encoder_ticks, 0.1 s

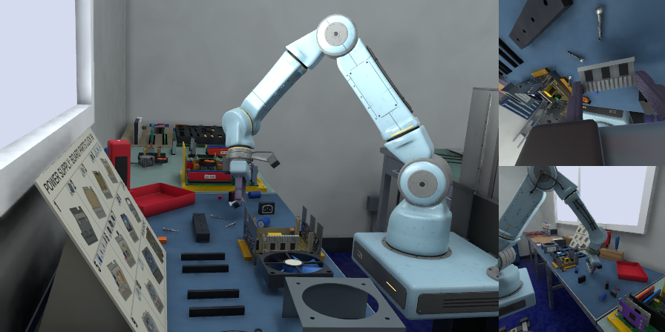R joints 35 32 12 111 10 57 -41, 495 -123 70, 5 44 -90, -29 -86 -43, 68. Torso joints 458. Base. Camera 693 1067 411, -18 -96 -21, -98 17 6
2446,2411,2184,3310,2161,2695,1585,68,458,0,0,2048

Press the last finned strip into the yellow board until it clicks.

2431,2441,2164,3254,2118,2812,1636,59,458,0,0,2048
